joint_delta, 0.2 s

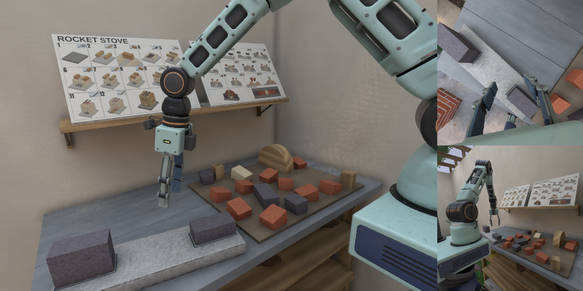R joints -22 34 20 99 -15 39 3, 467 343 946, 12 13 -98, 72 -69 -1, 71. Torso joints 367. Base. Camera -68 524 1222, 81 -51 -27, -54 -84 -5

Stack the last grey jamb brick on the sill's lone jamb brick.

R516480459531518519563500 B500500500
